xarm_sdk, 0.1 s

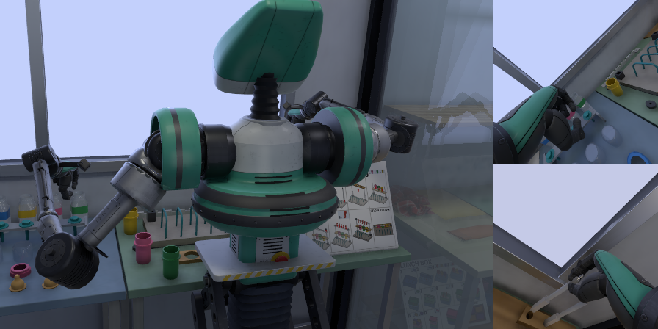R 641 -358 292, 30 -1 -95, 95 -1 30, 3, tips 15 36 124, 23 53 125, 6 56 125, -10 42 56, -22 41 51. L 415 421 195, 29 -10 -95, -90 31 -31, 6, tips 18 -32 106, 18 -63 108, 7 -43 74, -10 -40 66, -21 -39 60. Base. Camera -944 391 724, 89 -33 -31, -32 -94 6
right.set_servo_cartesian([640.7, -357.9, 291.6, 162.7, 0.5, 89.3])
right.set_gripper_position(28)
right.move_thumb(15.2, 36.1, 124.1)
right.move_index(23.2, 52.7, 124.9)
right.move_middle(6.2, 55.8, 125.4)
right.move_ring(-9.9, 42.3, 56.0)
right.move_little(-21.8, 41.5, 50.8)
left.set_servo_cartesian([415.3, 421.1, 195.2, -162.2, -0.1, -109.2])
left.set_gripper_position(56)
left.move_thumb(17.6, -31.7, 106.1)
left.move_index(17.9, -62.7, 107.6)
left.move_middle(6.6, -43.5, 74.3)
left.move_ring(-10.0, -40.4, 66.0)
left.move_little(-21.3, -39.1, 60.0)
base.move(0.0, 0.0, 0.0)

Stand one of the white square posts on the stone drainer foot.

right.set_servo_cartesian([641.0, -358.2, 296.4, 162.8, 0.5, 89.4])
right.set_gripper_position(0)
right.move_thumb(15.3, 48.3, 120.3)
right.move_index(22.2, 48.7, 123.3)
right.move_middle(5.6, 49.0, 121.9)
right.move_ring(-9.9, 42.4, 56.0)
right.move_little(-21.4, 41.3, 50.9)
left.set_servo_cartesian([415.3, 421.2, 195.1, -162.2, -0.1, -109.2])
left.move_thumb(17.5, -31.3, 106.1)
left.move_index(17.8, -61.9, 107.9)
left.move_middle(6.6, -43.5, 74.5)
left.move_little(-21.4, -39.4, 59.7)
base.move(0.0, 0.1, 0.0)
